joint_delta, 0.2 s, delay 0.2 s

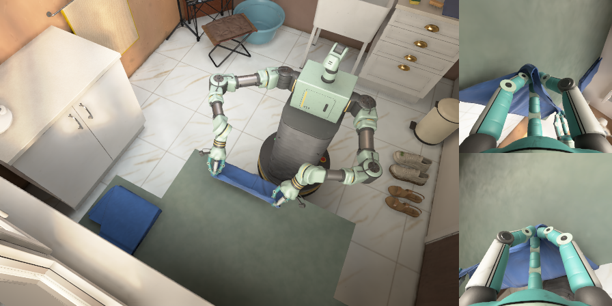R joints 99 54 -98 93 -124 67 2, 659 -317 884, 60 10 -80, -71 -38 -59, 2, tips 0 -7 147, 4 8 147, -10 5 147. L joints 89 23 -82 86 -131 76 44, 661 17 884, 49 -35 -80, 86 9 50, 0, tips 0 9 148, 6 -6 149, -4 -6 147. Torso joints 215. Base. Camera 1174 40 2183, -44 -23 -87, -47 88 0

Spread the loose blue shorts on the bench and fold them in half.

R497495500490502497496539t500529478i467476466m537480467 L498497500490503497494547t500467477i462524462m534523464 B518500500
